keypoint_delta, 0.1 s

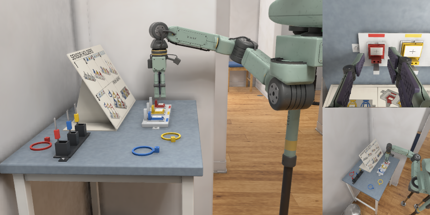R -10 290 1323, 1 100 0, -8 0 -100, 46. Base. Camera 369, -1 26 97, 100 2 0

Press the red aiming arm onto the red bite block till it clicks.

R500471499501500501501500501
